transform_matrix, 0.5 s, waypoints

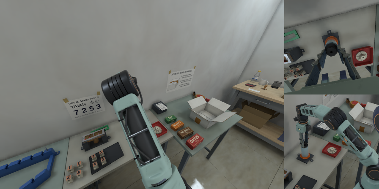R 598 -15 1013, 0 1 -100, 18 -98 -1, 44. Base. Camera 5 104 1541, 81 -30 -50, -34 -94 0
matrix: 0.984 0.175 -0.005 0.598 0.175 -0.984 0.005 -0.015 -0.004 -0.006 -1.000 1.013; gripper: 0.044
base: 0.000 0.000 0.000

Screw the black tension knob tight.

matrix: 0.744 0.668 -0.006 0.599 0.668 -0.744 0.010 -0.015 0.002 -0.012 -1.000 1.012; gripper: 0.045
